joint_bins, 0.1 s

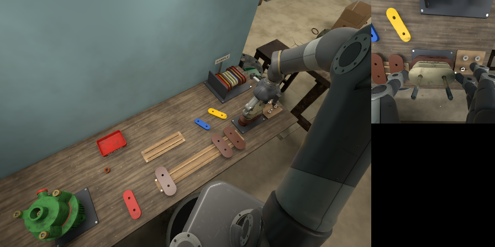R joints -5 37 10 100 -23 51 36, 613 124 135, 1 -1 -100, 88 -48 2, 113, tips 0 -71 176, 30 95 176, 0 65 178, -30 94 176. Torso joints 794. Base. Head 29 60. Camera -2 189 846, 44 24 -87, 49 -87 0

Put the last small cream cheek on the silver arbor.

128 127 128 128 128 130 127 198 128 127 128 128 130 127 128 130 128 128 130 127 128 128 128 128 128 128
